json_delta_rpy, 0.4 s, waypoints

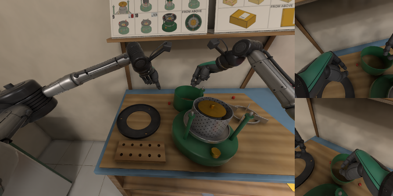R 653 -47 199, -17 37 -91, 94 32 -4, 0, tips 15 37 124, 16 56 126, 6 44 74, -10 40 66, -20 35 60. L 593 117 199, 12 -39 -91, -92 -39 4, 0, tips 15 -37 125, 16 -55 126, 6 -43 74, -10 -40 66, -19 -34 61. Base. Head 17 29. Camera 155 27 464, 76 26 -60, 29 -96 -5

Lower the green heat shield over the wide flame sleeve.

{"right": {"position": {"x": 59.0, "y": -68.3, "z": -43.2}, "rotation": {"roll": 0.7, "pitch": -1.4, "yaw": -6.2}, "thumb": {"thumb_x": 0.2, "thumb_y": 0.2, "thumb_z": 0.0}, "index": {"index_x": 0.6, "index_y": -0.4, "index_z": -0.3}, "middle": {"middle_x": 0.0, "middle_y": 0.0, "middle_z": 0.1}, "ring": {"ring_x": -0.1, "ring_y": 0.1, "ring_z": 0.0}, "little": {"little_x": 0.5, "little_y": 0.6, "little_z": -0.6}}, "left": {"position": {"x": 70.1, "y": -50.8, "z": -43.2}, "rotation": {"roll": 0.4, "pitch": -1.8, "yaw": -6.0}, "thumb": {"thumb_x": 0.2, "thumb_y": -0.2, "thumb_z": -0.1}, "index": {"index_x": -0.2, "index_y": 0.3, "index_z": -0.1}, "middle": {"middle_x": -0.4, "middle_y": 0.0, "middle_z": 0.0}, "ring": {"ring_x": -0.2, "ring_y": -0.2, "ring_z": -0.8}, "little": {"little_x": 0.6, "little_y": 0.0, "little_z": 0.0}}, "base": {"forward": -0.1, "left": -0.5, "turn_left": 0.0}}
